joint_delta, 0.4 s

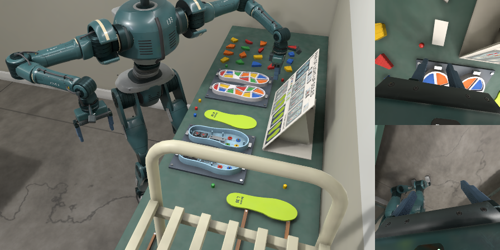R joints 82 93 -85 128 89 -88 36, 307 -383 972, -1 0 -100, -2 -100 0, 110. L joints 94 101 -108 103 85 -75 40, 312 546 905, 3 2 -100, 59 -81 0, 46. Torso joints 415. Base. Camera 1347 -596 1850, -65 39 -65, 53 85 -2

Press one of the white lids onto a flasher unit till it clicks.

R500501500501500500500500 L470376482289576537434500 B500500500
